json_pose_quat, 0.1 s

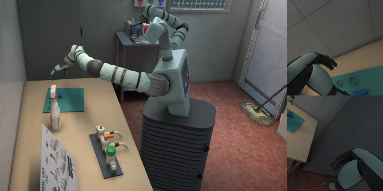R 399 -363 332, -1 0 -100, 100 -1 -1, 29, tips 13 18 105, 20 60 105, 5 60 105. L 729 102 154, 20 -17 -97, -66 -75 0, 68, tips 12 1 104, 20 -78 105, 5 -80 105. Base. Camera -94 1502 973, 18 -85 -50, -97 -25 8
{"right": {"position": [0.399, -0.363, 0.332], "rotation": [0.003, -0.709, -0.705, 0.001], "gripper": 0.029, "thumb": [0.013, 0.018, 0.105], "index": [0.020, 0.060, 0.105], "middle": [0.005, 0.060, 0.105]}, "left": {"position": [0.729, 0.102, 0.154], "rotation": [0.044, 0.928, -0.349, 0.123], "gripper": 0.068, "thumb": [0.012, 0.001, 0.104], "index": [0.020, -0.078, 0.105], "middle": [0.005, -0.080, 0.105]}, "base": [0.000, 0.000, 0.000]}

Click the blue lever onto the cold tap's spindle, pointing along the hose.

{"left": {"position": [0.729, 0.103, 0.116], "rotation": [0.045, 0.926, -0.353, 0.122], "gripper": 0.046, "thumb": [0.012, -0.011, 0.104], "index": [0.020, -0.066, 0.105], "middle": [0.005, -0.068, 0.105]}}
